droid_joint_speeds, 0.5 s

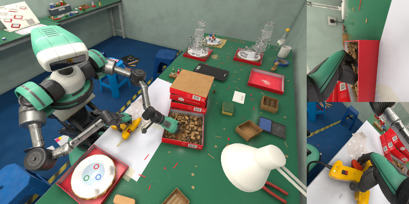R joints 80 36 -66 112 86 -69 -24, 446 23 26, 0 1 -100, -4 100 1, 66, tips 15 8 124, 23 91 126, 7 88 125, -10 40 63, -21 39 56. L joints 90 24 -79 76 20 -79 25, 729 168 17, 19 65 -73, -96 27 -1, 2, tips 15 -35 124, 16 -60 125, 6 -44 68, -10 -40 60, -21 -40 55. Torso joints 118. Base. Camera 923 -392 809, -38 61 -70, 86 52 -2

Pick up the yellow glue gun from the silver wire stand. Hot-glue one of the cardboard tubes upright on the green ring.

[-0.01, 0.00, 0.00, 0.00, -0.01, 0.01, 0.00, 0.47, 0.001, 0.003, -0.002, 0.001, 0.000, -0.001, 0.000, 0.000, 0.000, 0.000, 0.001, -0.008, -0.001, 0.002, -0.007, 0.00, 0.00, 0.00, 0.00, 0.00, 0.00, 0.00, 1.00, 0.000, 0.008, 0.003, -0.002, -0.009, 0.004, 0.000, 0.000, -0.005, 0.000, -0.003, -0.002, -0.001, -0.002, -0.005, 0.000, 0.000, 0.000, 0.000]
